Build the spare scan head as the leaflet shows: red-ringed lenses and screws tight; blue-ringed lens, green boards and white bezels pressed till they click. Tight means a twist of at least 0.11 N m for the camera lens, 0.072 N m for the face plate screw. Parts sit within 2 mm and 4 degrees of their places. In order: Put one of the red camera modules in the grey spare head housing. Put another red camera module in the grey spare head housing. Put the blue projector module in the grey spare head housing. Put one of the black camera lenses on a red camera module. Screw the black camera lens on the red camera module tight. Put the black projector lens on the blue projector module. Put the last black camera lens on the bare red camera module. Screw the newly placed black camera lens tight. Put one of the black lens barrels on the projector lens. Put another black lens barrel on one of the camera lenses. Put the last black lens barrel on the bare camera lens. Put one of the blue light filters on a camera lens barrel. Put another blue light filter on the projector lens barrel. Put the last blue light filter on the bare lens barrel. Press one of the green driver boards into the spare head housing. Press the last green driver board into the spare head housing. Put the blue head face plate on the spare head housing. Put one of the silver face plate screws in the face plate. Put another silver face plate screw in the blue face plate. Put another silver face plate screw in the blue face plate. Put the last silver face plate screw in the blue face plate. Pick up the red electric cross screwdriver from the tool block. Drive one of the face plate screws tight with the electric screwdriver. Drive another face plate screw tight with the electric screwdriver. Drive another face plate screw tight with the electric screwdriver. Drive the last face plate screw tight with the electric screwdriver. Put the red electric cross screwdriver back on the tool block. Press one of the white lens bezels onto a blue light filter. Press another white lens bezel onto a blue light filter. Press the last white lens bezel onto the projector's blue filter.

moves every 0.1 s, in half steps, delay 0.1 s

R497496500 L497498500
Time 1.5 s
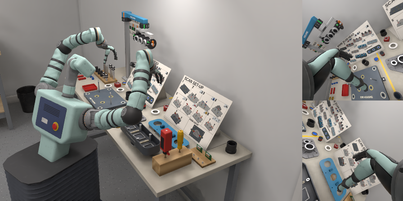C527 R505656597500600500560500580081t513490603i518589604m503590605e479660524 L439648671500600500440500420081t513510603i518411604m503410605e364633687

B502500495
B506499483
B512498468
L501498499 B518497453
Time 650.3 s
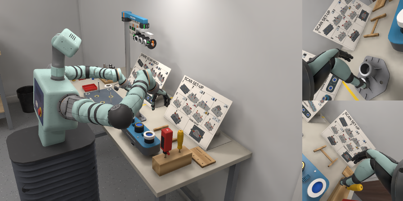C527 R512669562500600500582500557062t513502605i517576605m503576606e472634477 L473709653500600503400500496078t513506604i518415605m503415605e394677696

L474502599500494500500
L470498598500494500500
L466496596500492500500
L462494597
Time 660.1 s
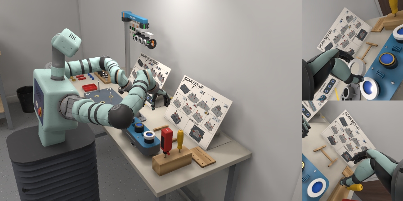C527 R512669562500600500582500557062t513502605i517576605m503576606e473634477 L483690599500600501403500474052t513491604i518427605m503426605e430650665

L515528413
L510532431
L505534461
L500532489
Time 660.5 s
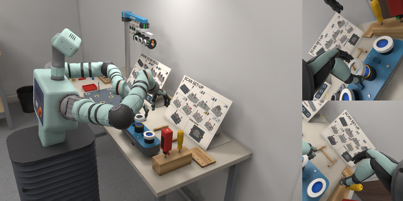C527 R512669562500600500582500557062t513502605i517576605m503576606e473634477 L486697581500600501403500474052t513492604i518427605m503426605e437653647

L499518501
hold
hold
hold
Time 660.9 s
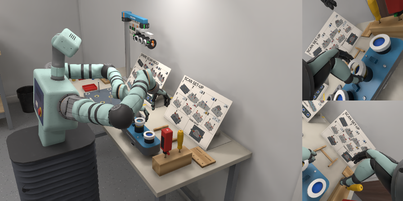C527 R512669562500600500582500557062t513502605i517576605m503576606e473634477 L486701581500600500403500474052t513492604i518427605m503426605e437656645

hold
hold
L496498504
L494498505
hold
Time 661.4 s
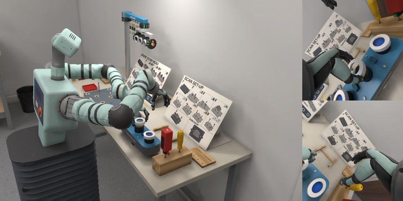C527 R512669562500600500582500557062t513502605i517576605m503576606e473634477 L486701581500600500403500474052t513492604i518427605m503426605e437656646

hold
hold
L497502500499500499500t503467492i498522497m501513498
L494508500t504458486i498529495m501517497
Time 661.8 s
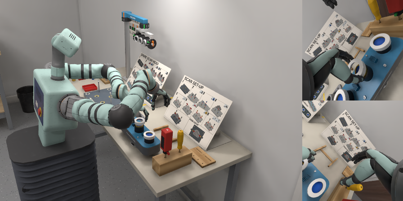C527 R512669562500600500582500557062t513502605i517576605m503576606e473634477 L486701581500600500403500474052t513491604i518427605m503426605e437656646

L494510500499500499500t504456485i499530494
L494510500497500500500t504454483i500532493m501519496
L494510500
L496510501
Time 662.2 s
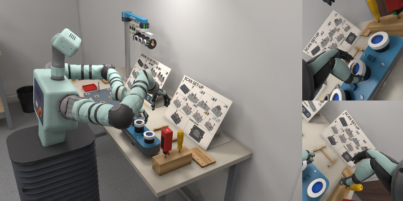C527 R512669562500600500582500557062t513502605i517576605m503576606e473634477 L486704581501600498403500474051t514491604i519427605m503427605e437658647

L497510500
L497506500
L497502500
hold
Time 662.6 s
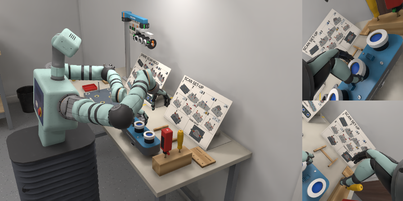C527 R512669562500600500582500557062t513502605i517576605m503576606e473634477 L486707581501600498403500474051t513491604i519427605m504427605e437660647

hold
L496502501
L496506501
L499510501
L499514501
L496516501500500500500
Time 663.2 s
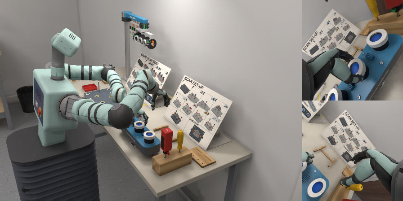C527 R512669562500600500582500557062t513502605i517576605m503576606e473634477 L486707581501600498403501474051t513491604i519427605m504427605e437660647

L496516501
L499516501
hold
L496510501
